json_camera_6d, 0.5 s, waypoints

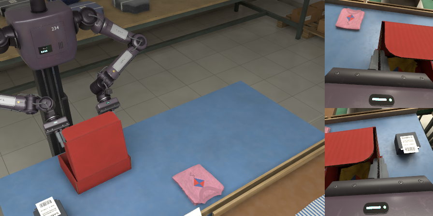R -454 169 1632, 43 89 -15, -84 33 -42, 3. L -229 76 1751, 45 88 -14, -82 34 -46, 3. Base. Camera 1350, -1 -80 -60
{"right": {"position": [-0.454, 0.169, 1.632], "rotation": [0.329, -0.304, -0.894, -0.842, 0.335, -0.424], "gripper": 0.003}, "left": {"position": [-0.229, 0.076, 1.751], "rotation": [0.361, -0.322, -0.875, -0.816, 0.345, -0.464], "gripper": 0.003}, "base": [0.000, 0.000, 0.000]}

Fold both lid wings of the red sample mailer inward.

{"right": {"position": [-0.460, 0.170, 1.657], "rotation": [0.218, -0.403, -0.889, -0.874, 0.324, -0.362], "gripper": 0.004}, "left": {"position": [-0.244, 0.081, 1.773], "rotation": [0.348, -0.455, -0.820, -0.773, 0.356, -0.525], "gripper": 0.004}, "base": [0.000, 0.000, 0.000]}
